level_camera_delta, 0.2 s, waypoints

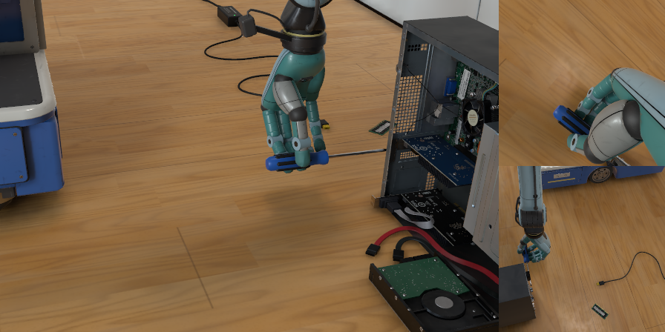R 83 479 919, 23 79 -56, -33 61 72, 19, tips 18 38 148, 25 75 149, 4 74 149, -15 71 144, -33 71 130. Camera 573, 1 47 88, 100 -3 0

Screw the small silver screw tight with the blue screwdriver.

R501501503478500492485t498513496i500493498m500494498r500498500l500500500
